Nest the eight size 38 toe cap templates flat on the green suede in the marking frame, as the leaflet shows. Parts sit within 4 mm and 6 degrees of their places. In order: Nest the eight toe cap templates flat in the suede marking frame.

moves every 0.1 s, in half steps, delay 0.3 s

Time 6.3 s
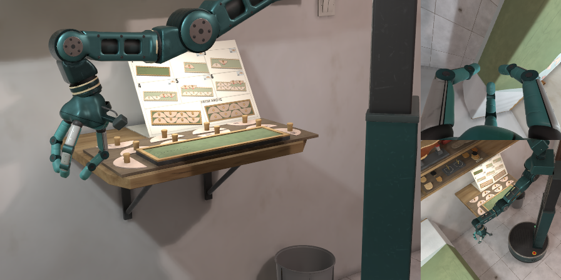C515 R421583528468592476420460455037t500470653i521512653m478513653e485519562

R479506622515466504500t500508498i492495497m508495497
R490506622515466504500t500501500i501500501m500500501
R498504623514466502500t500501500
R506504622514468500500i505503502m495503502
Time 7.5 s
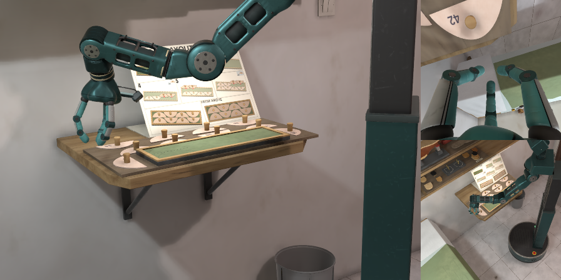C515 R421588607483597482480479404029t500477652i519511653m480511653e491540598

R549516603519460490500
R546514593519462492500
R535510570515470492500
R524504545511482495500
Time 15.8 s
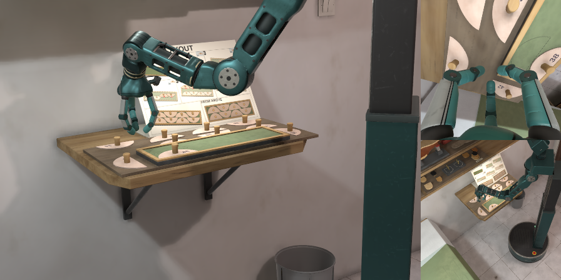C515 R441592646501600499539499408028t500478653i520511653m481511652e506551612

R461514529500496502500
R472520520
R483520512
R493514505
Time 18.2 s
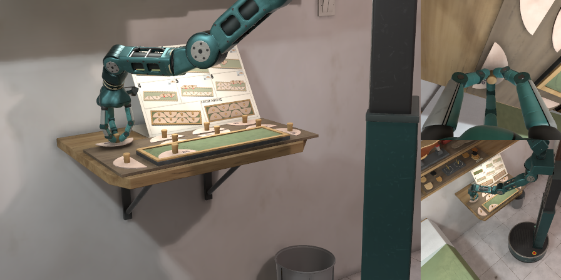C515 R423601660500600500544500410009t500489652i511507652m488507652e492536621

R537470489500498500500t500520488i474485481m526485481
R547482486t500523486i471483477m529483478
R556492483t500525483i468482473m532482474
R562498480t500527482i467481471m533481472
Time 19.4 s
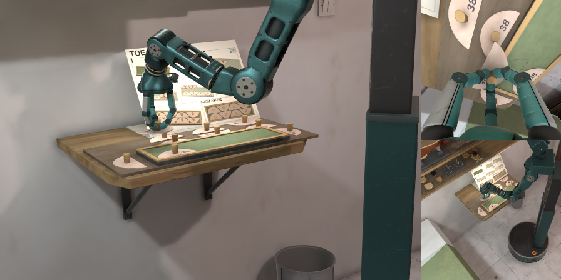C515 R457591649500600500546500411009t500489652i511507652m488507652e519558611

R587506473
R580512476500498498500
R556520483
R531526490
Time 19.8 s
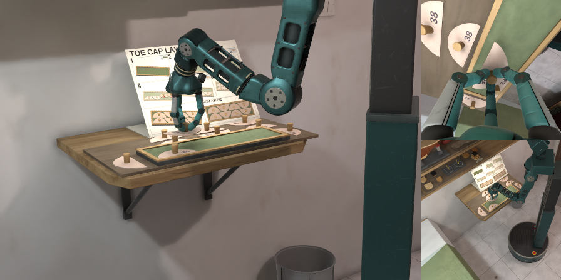C515 R477591643499600500547500412009t500489652i511507652m488507652e536564604

R512526496
R502524500
R498518500
R500510500
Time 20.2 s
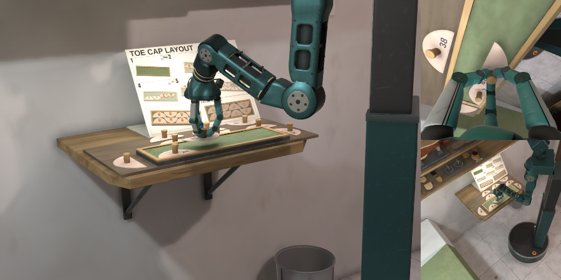C515 R487595639500600500548500412009t500489652i511507652m488507652e549565598

R500504500
R500502500
hold
hold
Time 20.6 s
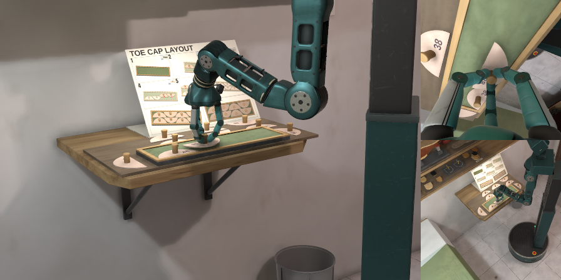C515 R487598639500600500548500412009t500489652i511507652m488507652e551565598

R500502502498502500500
R498506502
R498508502498502498500
R500508500t500520488i473486481m527485481
R500506498t500507497i490495495m510494495
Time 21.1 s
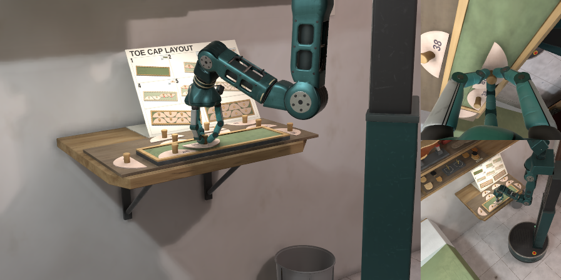C515 R487599639500600499547500412009t500489652i511507652m488507652e551565598

R501502496t500499500i501500500m499500500
R502502498t500499500
Rt500499499i501501499m499501499
Rt500498499i501501499m499501499
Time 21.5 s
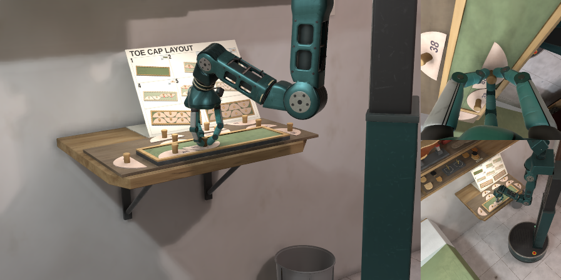C515 R487601639501600498547498412010t500488652i512507652m487507652e551565598

Rt500493500i505503500m496503500
Rt500490500i507504500m493504500
Rt500493501i505503501m495503501
R500496500m498501500
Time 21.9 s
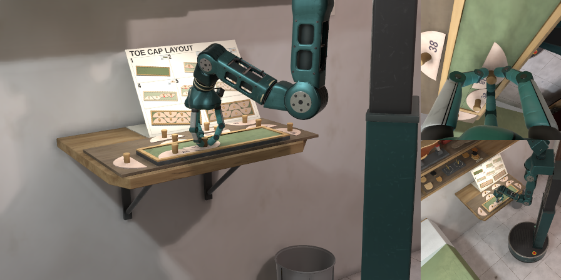C515 R487601639501600498547498412015t500486652i514508652m485509652e551565598

R500472500
R496452502500502500500
R480456519502510500500
R463474539502518500500
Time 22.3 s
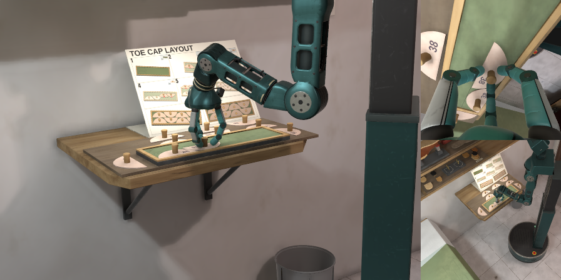C515 R487600639501600498547498412029t500477653i520511653m480512652e551565598

R446488553500524500500
R439496562500528500500
R438500564500528500500
R441502562502528500500
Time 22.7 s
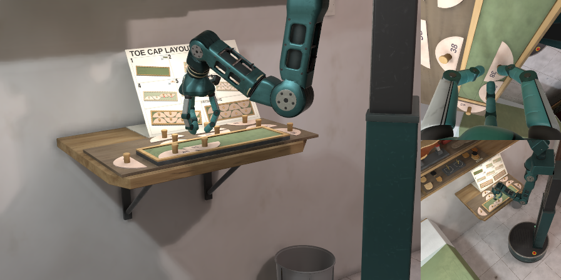C515 R482592645500600499538499408029t500477653i520511653m480512652e543565602

R452510551502524500500m501500501
R462518537502518502500
R477520523502510502500
R491518509
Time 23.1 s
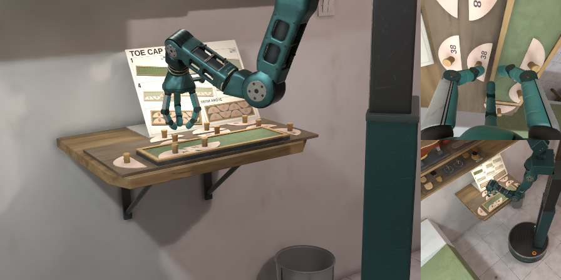C515 R469592659501600499518499402029t500477653i520511653m480512652e527560611

R498512502
R500506500500502500500
hold
hold
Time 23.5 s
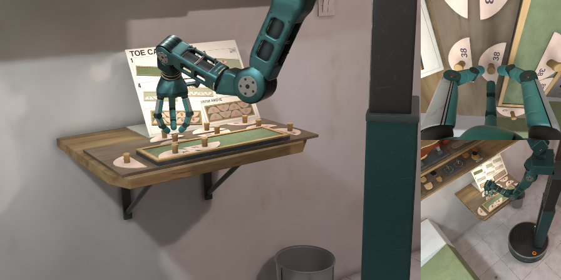C515 R465597663500600500512500401029t500477653i520511653m480511653e522558615

R500514500
R502528500t500503500i497498500m503498500
R502530500t500506500i495497500m505497500
R502524500m505497500
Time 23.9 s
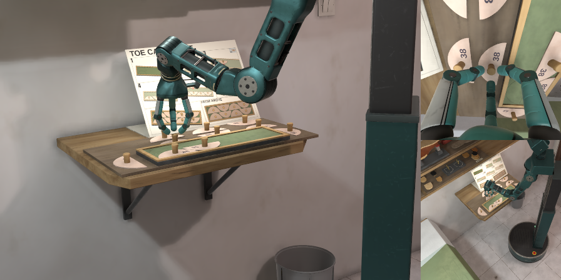C515 R465597663500600500511500401029t500477653i520511653m481511653e522558615

R500514500t500506500i495497500m505497500
Rt500506500i495497500m506497500
Rt500506500i495497500m506497500
Rt500501499i498499499m502499499
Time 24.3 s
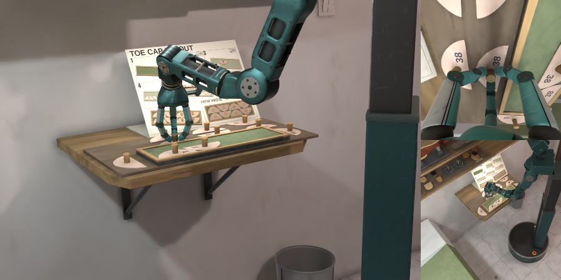C515 R465603663501600499511499401018t500483653i515509653m485509653e523559614

R500498500t500511494i485491491m515491490
R500492500t500522486i473484479m528484478
R500480500t500529481i466480470m535480469
R504464498
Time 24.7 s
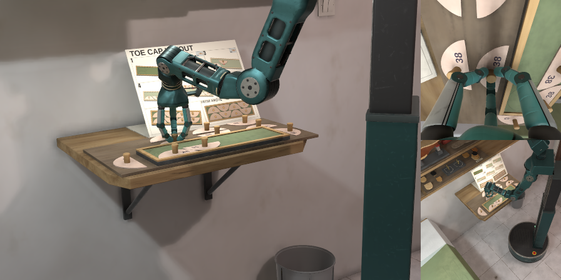C515 R465603663500600500511500401013t500486653i513508653m487507654e523559614

R514454496t500527482i467481472m534481471
R539454489500498500500
R566460481
R586478477500498500500
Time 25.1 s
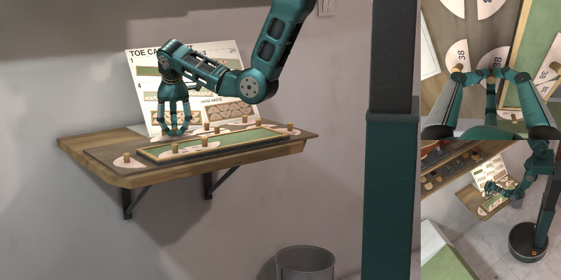C515 R465599663500600500511500401009t500488652i512507652m489506652e523558614

R597494473500496500500
R603500471500496498500
R603500471500496498500
R597506471
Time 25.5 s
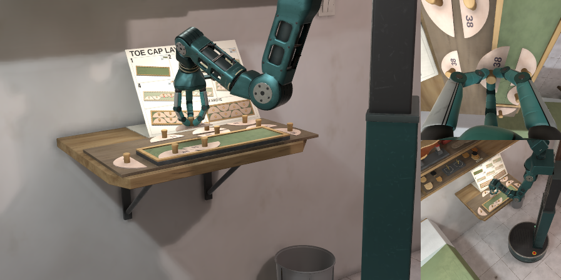C515 R480591659499600500512500401009t500488652i512507652m489506652e531562610

R587512475500498498500
R562520482
R535526491500498500500
R514528496
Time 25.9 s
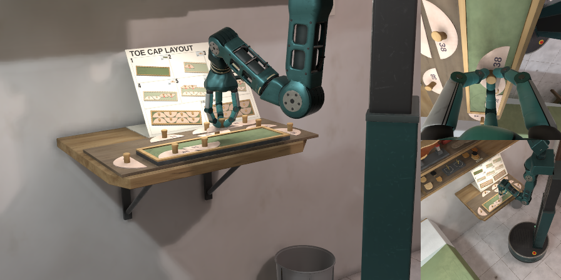C515 R502591652500600500515500401009t500488652i512507652m489506652e548565600

R504524499500500498500
R500516500
R500510500
R500506500
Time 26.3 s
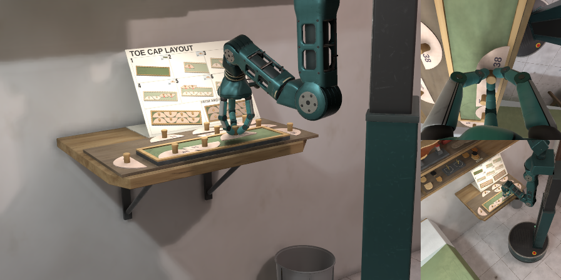C515 R509597650500600500516500401009t500488652i512507652m489506652e557565593

hold
hold
R500504502497498504500
R500508502495498507500
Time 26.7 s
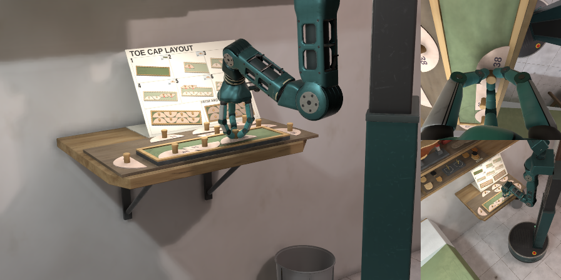C515 R509599650500600500516500401009t500488652i512507652m489506652e558565592

R500508502495500505500
R500508500t500521488i474485481m527484480
R500506498t500507497i490494495m510494495
R499504494t500499500i501500500m499500500
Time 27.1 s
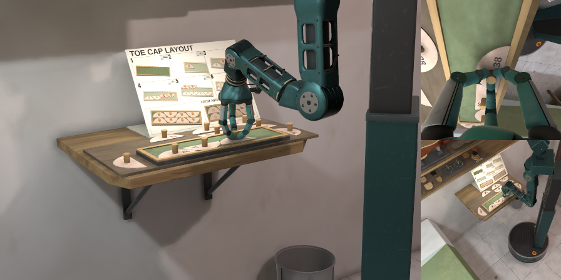C515 R509600650497600497516498401009t500488652i512507652m489506652e558565591

R499502496t500499500
Rt500499499i501501499m499501499
R500504498t500498499i501501499m499501499
Rt500495500i505503500m495503500
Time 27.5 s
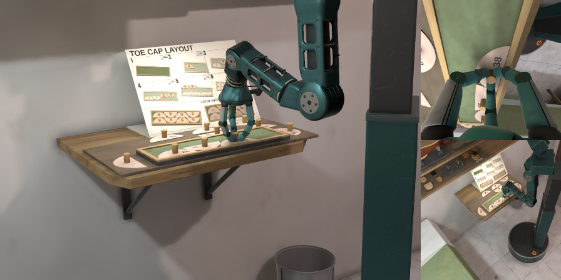C515 R509601650497600497516498401012t500486652i512507652m488507653e558565591

Rt500492500i507504500m493504500
Rt500491501i506503501
R500496500t500491501i505503501m497502500
R500474502
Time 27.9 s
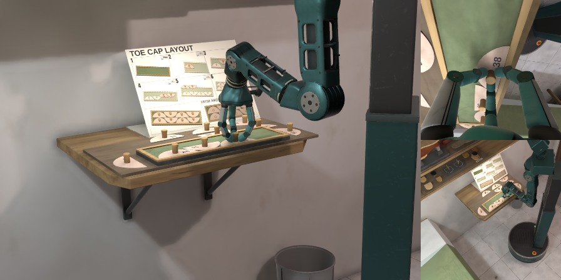C515 R509601650497600497516497401019t500483651i515509651m484509652e559565591

R501452506t500499501i501500501
R504454530500502500500t500503500i499499500
R507472558500506498500
R510488581502508498500
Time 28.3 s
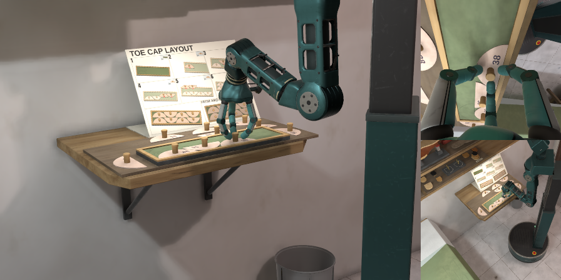C515 R509597650497600497516497401033t500474652i521512652m480511652e558565591

R512496595502508498500t500501500
R511500599502508498500
R513500599502510498500
R512500597502510500500
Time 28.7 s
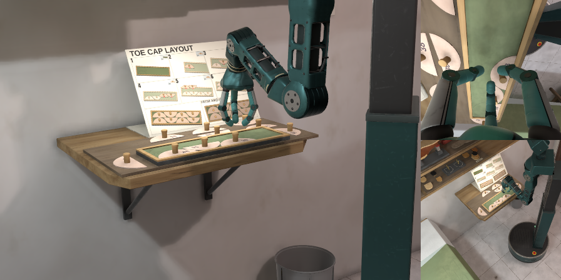C515 R511592663498600497512498401030t500477652i520511652m480511652e551565599

R512498597502510500500
R512498597504510498500
R512500597504510498500
R512500597504508498500
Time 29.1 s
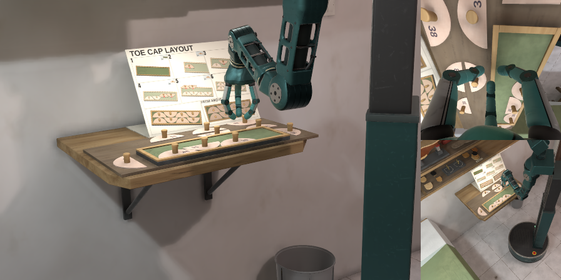C515 R514592685498600498505498400029t500477652i520511652m480511652e543563614

R512502595502508500500
R510510581502508500500
R506518564504506499500
R503520538504504499500
